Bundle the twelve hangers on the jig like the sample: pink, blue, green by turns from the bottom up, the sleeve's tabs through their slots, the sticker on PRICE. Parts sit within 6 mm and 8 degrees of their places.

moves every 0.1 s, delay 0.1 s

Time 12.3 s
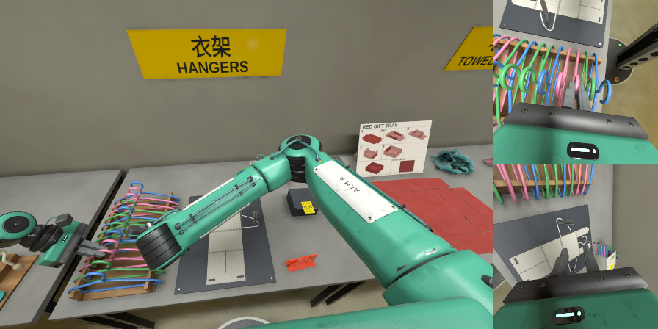C543 R454634325493577564492436576030e536575336 L389647308557582507511501401006e339562221

L506448499
L513447500
L519448502
L523451506498500499500
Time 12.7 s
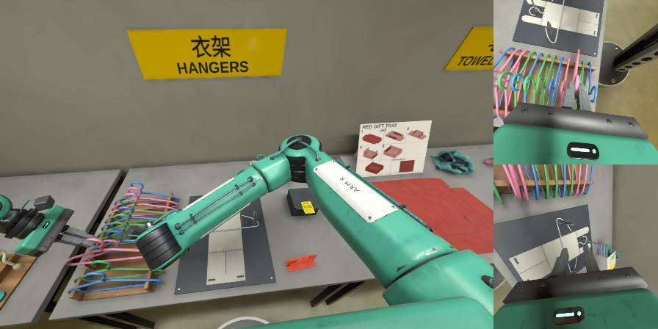C543 R454634325493576564492436576030e536575336 L391627308556582507511501401005e340558216

L523454511496500499500
L521463523492500499500
L518472535488500498500e499516560
L513485544485500497500e504515572
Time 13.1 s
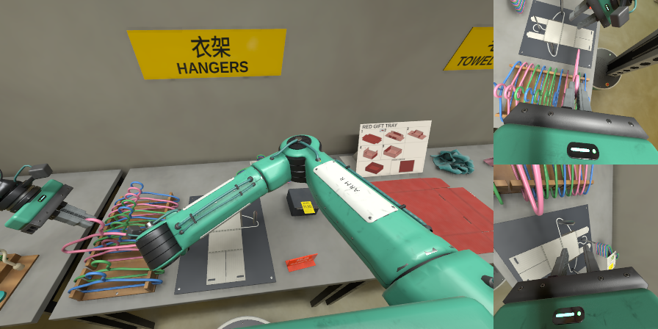C543 R454634325493576564492436576030e536575337 L399608314557582502511494401005e339561225

L509494548483500498500e510513575
L509499548482500498500e516512575
L512500546482500498500
L519503542483500498500
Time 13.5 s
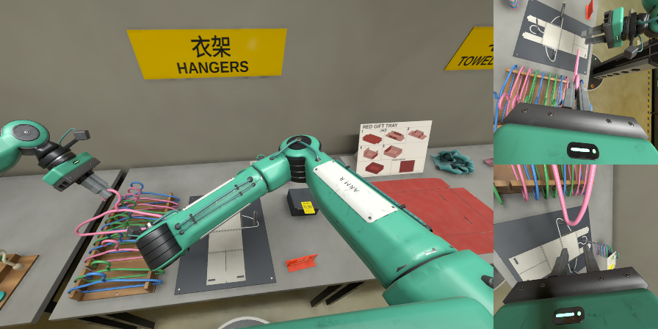C543 R454634325493577564492436576030e536575336 L404604333560578481509469405005e343566254

L528506537483500499500
L537510530484500499500
L545512522485499499500
L548514513487499499500e529511538
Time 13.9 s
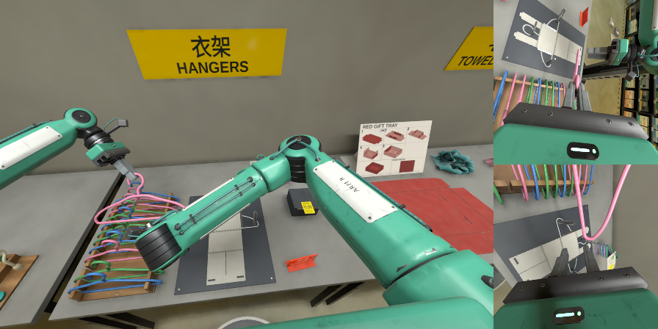C543 R454634325493577564492436576030e536575336 L415607350561569461508446416005e355571281

L550515508488500498500e529510534
L551515506489500498500
L550515506489499499500
L544513505491499499500
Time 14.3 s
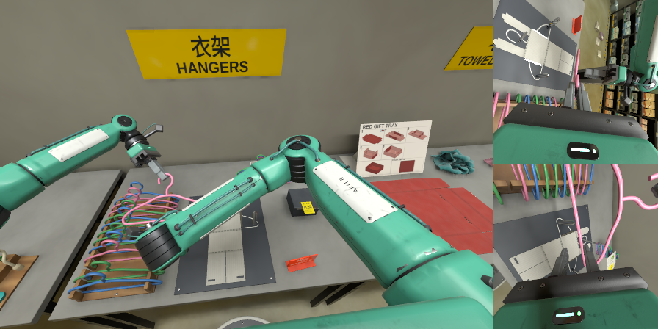C543 R454634325493576564492436576030e536575336 L435613355563559449507431428005e367576295

L535510504493500499500
L520505501496500500500
hold
L501499498
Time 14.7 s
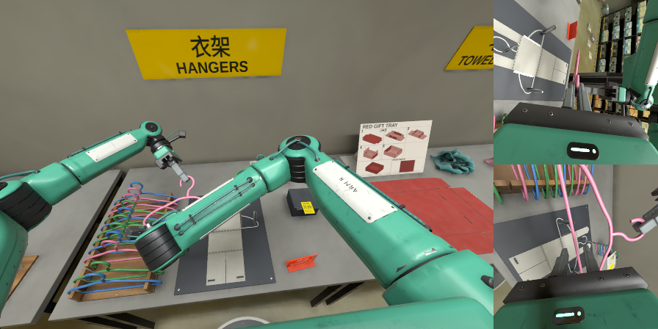C544 R453634325493577564492436576030e535575335 L449618357563553443506423436005e376581302

hold
hold
hold
R500504503
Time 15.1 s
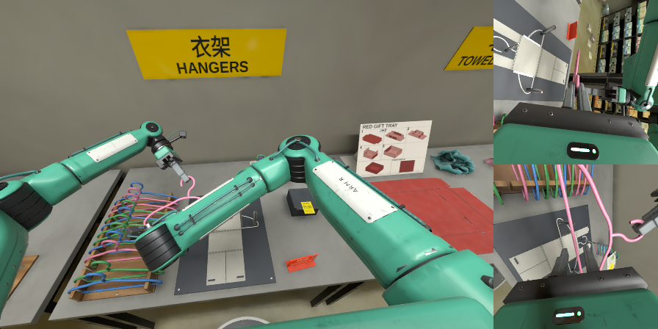C543 R453634325493576564492436576030e535575336 L450618357563553443507423436005e376581303

R498509507500500499500
R497514510
R497515511500499500500
R499512510
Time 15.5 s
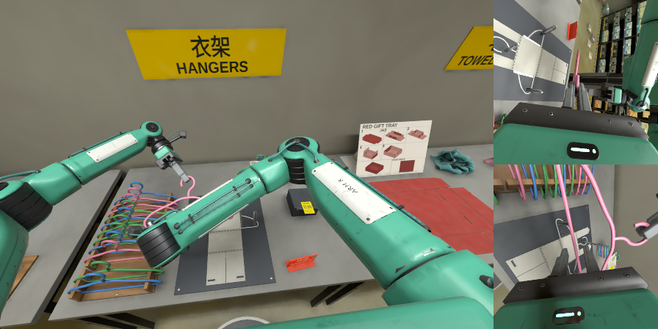C543 R452638328494577564492436576030e535576335 L450618357563553443507423436005e376581303

R500508507
R501504503
hold
R501499499500500500500
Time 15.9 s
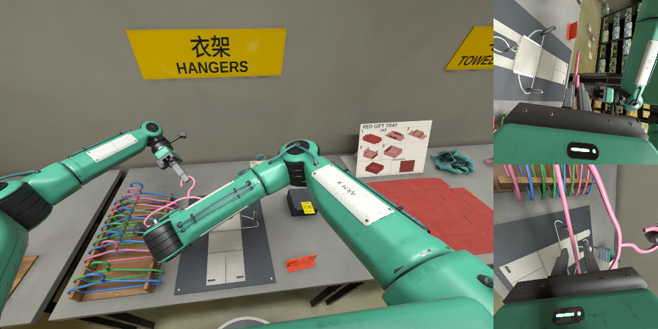C544 R452642331493577564491436576030e536578335 L450618357563553443507423436005e376581302

R501499499500500500470
hold
hold
hold
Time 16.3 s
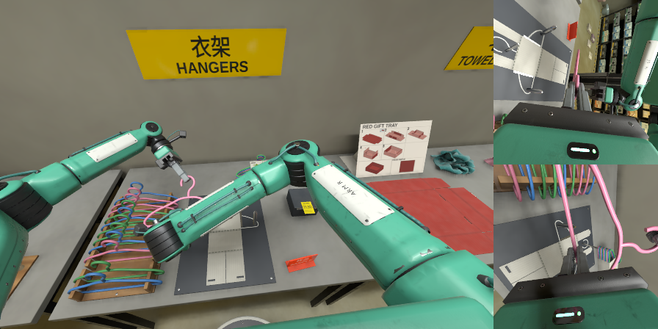C543 R452643331493577564491436576006e536578335 L449618357563553443507423436005e376581303

L501499499500500500516
hold
hold
L502499498
